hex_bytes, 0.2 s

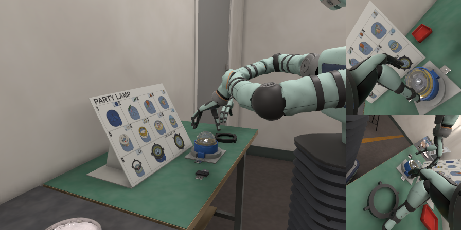R 245 306 1188, 0 100 0, -43 0 -90, 81, tips 13 -29 91, 18 107 92, 3 107 94. L 127 287 1000, 0 100 0, 91 0 -42, 81, tips 12 8 104, 18 -86 105, 3 -86 105. Camera 401, 0 23 97, 100 1 0

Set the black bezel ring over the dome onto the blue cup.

7F97FD8B08008008000008008008008007F38158007ED80A74285572C7FE7FC82A01D800800800800800800800800800
